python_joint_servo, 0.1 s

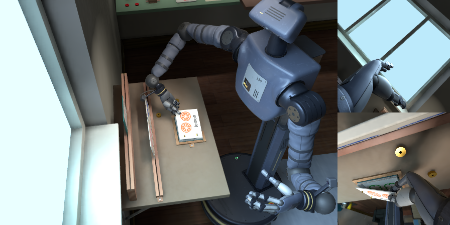R joints 33 68 -69 90 114 -74 81, 337 -279 64, -38 91 -18, -17 -26 -95, 1, tips 15 36 125, 24 51 126, 7 54 125, -10 43 56, -22 41 51. L joints -3 12 62 128 104 -70 36, 392 380 443, 48 -87 13, -83 -50 -26, 96, tips 15 12 123, 21 -106 124, 4 -106 125, -13 -107 122, -28 -104 102. Torso joints 785. Camera 826 687 1313, -27 -60 -75, -90 43 -2
right.servo_j([0.583, 1.193, -1.198, 1.579, 1.984, -1.296, 1.411])
right.gripper.move(0.001)
right.move_thumb(0.015, 0.036, 0.125)
right.move_index(0.024, 0.051, 0.126)
right.move_middle(0.007, 0.054, 0.125)
right.move_ring(-0.010, 0.043, 0.056)
right.move_little(-0.022, 0.041, 0.051)
left.servo_j([-0.048, 0.216, 1.074, 2.227, 1.816, -1.220, 0.633])
left.gripper.move(0.096)
left.move_thumb(0.015, 0.012, 0.123)
left.move_index(0.021, -0.106, 0.124)
left.move_middle(0.004, -0.106, 0.125)
left.move_ring(-0.013, -0.107, 0.122)
left.move_little(-0.028, -0.104, 0.102)
torso.move(0.785)

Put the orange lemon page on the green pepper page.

right.servo_j([0.574, 1.259, -1.210, 1.707, 1.894, -1.171, 1.583])
right.gripper.move(0.008)
right.move_thumb(0.015, 0.033, 0.124)
right.move_index(0.025, 0.057, 0.126)
right.move_middle(0.007, 0.059, 0.125)
right.move_little(-0.021, 0.041, 0.051)
